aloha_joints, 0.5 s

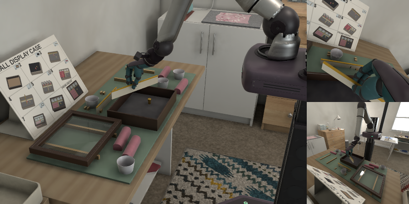R joints 6 56 7 105 30 -26 -8, 603 -12 914, 13 12 -98, 90 -43 7, 0, tips 15 39 125, 24 54 125, 6 53 125, -10 43 56, -22 41 51. Torso joints 818. Base. Camera 55 1248 1599, 30 -82 -49, -94 -34 0
[0.109, 0.972, 0.130, 1.835, 0.521, -0.453, -0.145, 0.00, 0.015, 0.039, 0.125, 0.024, 0.054, 0.125, 0.006, 0.053, 0.125, -0.010, 0.043, 0.056, -0.022, 0.041, 0.051, 0.818, 0.000, 0.000, 0.000]

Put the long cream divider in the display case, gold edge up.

[0.255, 1.003, 0.268, 1.865, 0.179, -0.443, -0.154, 0.00, 0.017, 0.056, 0.118, 0.022, 0.046, 0.122, 0.005, 0.043, 0.120, -0.010, 0.043, 0.056, -0.021, 0.041, 0.051, 0.818, 0.000, 0.000, 0.000]
